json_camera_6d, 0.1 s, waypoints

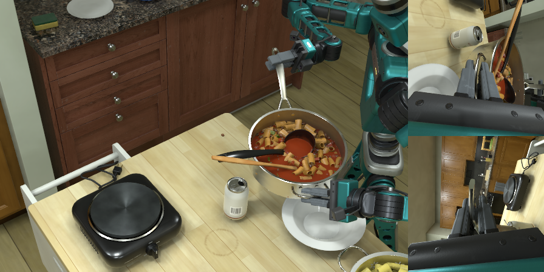R 196 -210 1616, -89 25 -37, -20 51 83, 14. L 258 147 1395, -74 -5 67, 1 -100 -6, 11. Camera 1241, 2 -74 -67
{"right": {"position": [0.196, -0.210, 1.616], "rotation": [-0.402, -0.821, 0.406, -0.203, 0.513, 0.834], "gripper": 0.014}, "left": {"position": [0.258, 0.147, 1.395], "rotation": [-0.671, 0.035, -0.740, 0.014, -0.998, -0.060], "gripper": 0.011}}

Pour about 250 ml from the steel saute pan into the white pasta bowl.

{"right": {"position": [0.199, -0.217, 1.610], "rotation": [-0.393, -0.827, 0.403, -0.252, 0.518, 0.817], "gripper": 0.000}, "left": {"position": [0.261, 0.141, 1.398], "rotation": [-0.657, 0.037, -0.753, 0.039, -0.996, -0.083], "gripper": 0.000}}
